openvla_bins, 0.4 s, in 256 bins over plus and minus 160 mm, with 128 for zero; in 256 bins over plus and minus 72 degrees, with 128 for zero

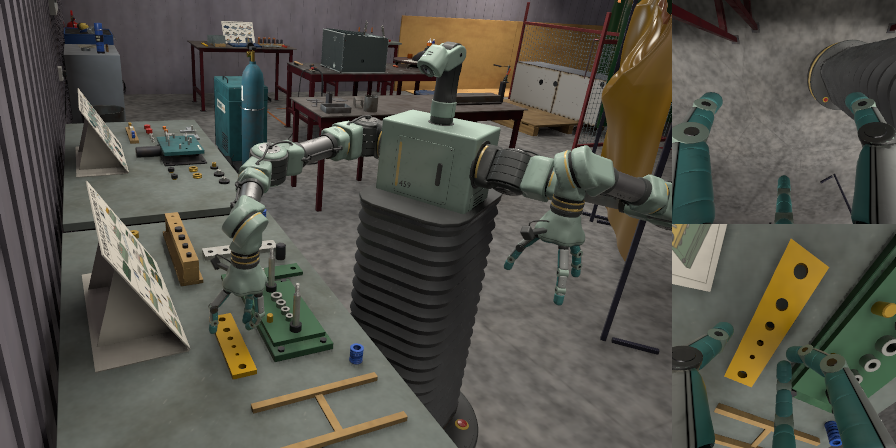R -202 217 1177, -7 91 41, 90 -11 41, 46, tips 0 -70 147, 10 6 146, -10 6 147. L 441 111 1104, -7 91 41, -81 -29 50, 142, tips 0 82 147, 71 -41 147, -71 -41 147. Base. Camera 753, 7 -91 -41

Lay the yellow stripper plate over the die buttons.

128 142 133 127 129 128 83 128 128 128 128 128 128 128 128 128 128 128 128 128 128 128 255 128 128 128 128 128 128 128 128 128 128 128 128
